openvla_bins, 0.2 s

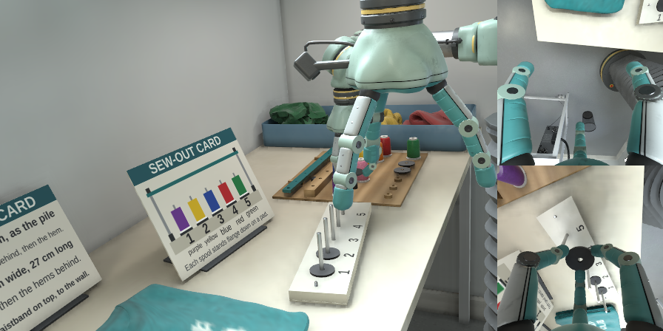R 224 10 1152, 12 95 29, 26 26 -93, 40, tips 0 -28 147, 24 13 147, -25 14 147. L 155 7 551, 11 95 29, -12 -28 95, 142, tips 0 82 147, 71 -41 147, -71 -41 147. Camera 506, -11 -95 -29

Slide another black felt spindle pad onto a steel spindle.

107 128 97 128 128 128 44 128 128 128 128 128 128 128 128 128 128 128 128 128 128 128 255 128 128 128 128 128 128 128 128 128
